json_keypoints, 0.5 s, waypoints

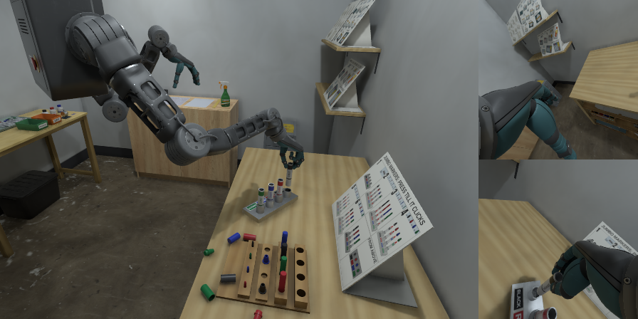R 603 -434 169, 0 -2 -100, 81 -59 1, 14, tips 15 32 124, 24 61 126, 6 60 125, -10 42 56. L 454 70 421, 0 0 -100, -100 0 0, 96, tips 15 12 123, 21 -106 124, 4 -106 125, -13 -107 122. Camera -189 -1026 669, 59 67 -44, 76 -65 2
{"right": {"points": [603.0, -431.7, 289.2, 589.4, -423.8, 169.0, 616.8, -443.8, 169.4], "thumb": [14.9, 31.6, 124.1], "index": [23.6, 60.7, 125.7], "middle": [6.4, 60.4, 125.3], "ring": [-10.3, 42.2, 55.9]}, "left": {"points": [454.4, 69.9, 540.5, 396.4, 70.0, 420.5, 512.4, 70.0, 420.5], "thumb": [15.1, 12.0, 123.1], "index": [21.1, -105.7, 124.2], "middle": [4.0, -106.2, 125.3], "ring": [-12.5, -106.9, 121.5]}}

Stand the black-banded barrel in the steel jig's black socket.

{"right": {"points": [602.2, -431.6, 276.9, 595.2, -427.2, 156.7, 611.7, -439.1, 157.1], "thumb": [16.9, 46.9, 119.4], "index": [21.8, 51.5, 122.6], "middle": [6.1, 52.2, 122.0]}, "left": {"points": [454.4, 69.8, 540.6, 396.4, 69.8, 420.6, 512.4, 69.9, 420.5]}}
